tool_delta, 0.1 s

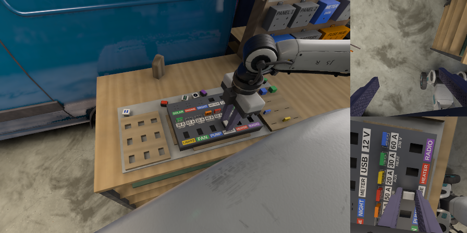R 178 445 302, 0 100 0, 28 0 -96, 28. L -484 229 -14, 0 100 0, 77 0 64, 128. Base. Head -28 53. Camera 504, 0 80 59, 100 0 0

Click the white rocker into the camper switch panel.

R500500499500500500513 L500500500 B500500500 E500500
